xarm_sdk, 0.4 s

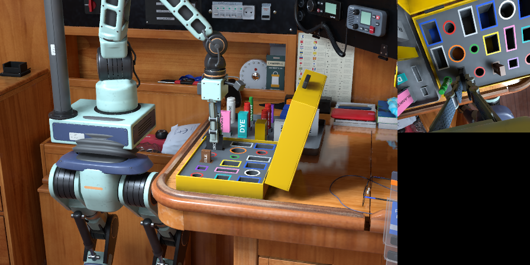R -16 -334 86, 0 0 -100, -100 0 0, 10. Base. Camera -1704 -760 720, 91 26 -34, 27 -96 -1
arm.set_servo_cartesian([-16.2, -333.9, 85.7, -180.0, 0.1, -89.9])
arm.set_gripper_position(63)
base.move(0.0, 0.0, 0.0)

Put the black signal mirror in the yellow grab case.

arm.set_servo_cartesian([-16.2, -333.7, 82.9, -180.0, 0.1, -89.9])
arm.set_gripper_position(126)
base.move(0.1, 0.0, 0.0)
